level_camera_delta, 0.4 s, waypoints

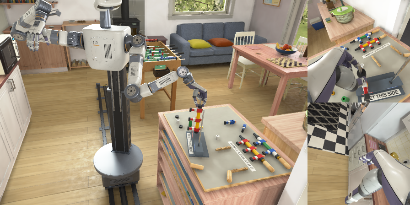R -630 376 1295, 0 100 0, -18 0 -98, 96, tips 15 -12 123, 21 106 124, 4 106 125, -13 107 122, -28 104 102. L 289 677 1179, 2 90 -44, -100 -1 -8, 11, tips 16 -27 124, 16 -62 126, 7 -44 67, -10 -41 60, -22 -40 54. Base. Camera 932, 1 49 87, 100 -2 0

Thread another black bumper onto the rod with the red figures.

R500500500 L500506500500500500506t500505500i500495500m500500500r500500500l501501499 B500500500
